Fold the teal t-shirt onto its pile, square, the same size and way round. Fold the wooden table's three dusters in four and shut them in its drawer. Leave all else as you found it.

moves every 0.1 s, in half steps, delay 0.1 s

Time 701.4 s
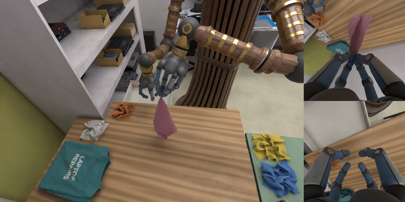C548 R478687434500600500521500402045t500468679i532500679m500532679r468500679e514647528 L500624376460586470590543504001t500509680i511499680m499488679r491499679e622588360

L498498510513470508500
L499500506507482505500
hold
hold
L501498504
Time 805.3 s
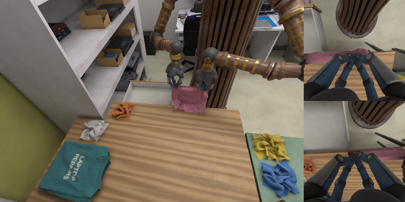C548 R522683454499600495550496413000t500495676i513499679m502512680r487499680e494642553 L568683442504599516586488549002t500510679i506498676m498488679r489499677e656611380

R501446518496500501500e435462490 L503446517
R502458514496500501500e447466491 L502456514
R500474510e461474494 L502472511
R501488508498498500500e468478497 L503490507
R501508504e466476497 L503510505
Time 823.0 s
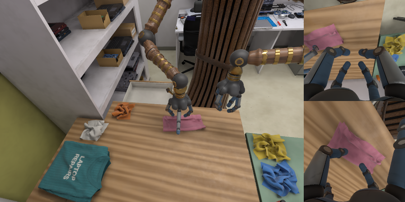C548 R523703400500600497599500486058t500460679i646500657m500536679r354500658e479614495 L585674389494598481589514544044t500532679i532500679m500468679r468500679e685576375

R515522494504488501500t500503500i500500499
R513518496502488500500t500502501i501500499m500505502r499500499
R512516498500490500500t500504499i501500499m500494498r498500498
R508510501500494500500t500500501i503500497m500501501r496500496
Rt500500501i504500496m500502501r495500496
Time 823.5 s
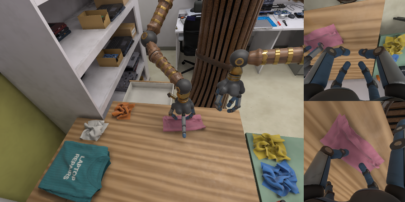C548 R527709398500600500600500498050t500464678i643500660m500534678r358500661e483613490 L585674389494598481589514544044t500532679i532500679m500468679r468500679e685576375

hold
hold
R502512502r499500499e506496491
R502526500
R502532500
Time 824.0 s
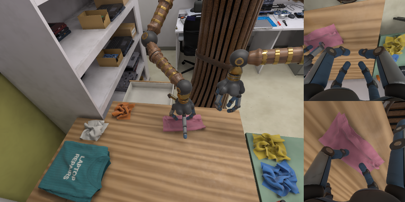C548 R528710398500600500600500499052t500464679i643500660m500535679r354500657e484613489 L584674389494598481589514544044t500532679i532500679m500468679r468500679e685576375

R502536500
R502534500498498500500
R502528502
R502516502
hold
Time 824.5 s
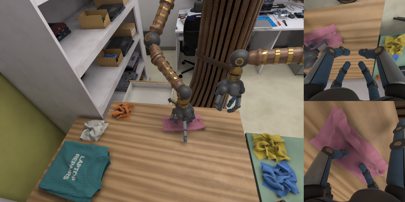C548 R528720397500600500600500500052t500464679i643500660m500535679r354500658e488616488 L585674389494598481589514544044t500532679i532500679m500468679r468500679e685576375

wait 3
R500500502
hold
R499500504
R499500504
R500502502
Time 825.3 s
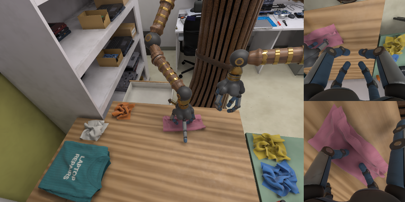C548 R528721397500600500600500500052t500464679i643500660m500535679r354500658e488616488 L585674389494598481589514544044t500532679i532500679m500468679r468500679e685576375

hold
hold
hold
Rt500500499m500501500
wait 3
Rt500499501i503500497
R499502504t500504501m500496501
hold
Rt500505500m500496500
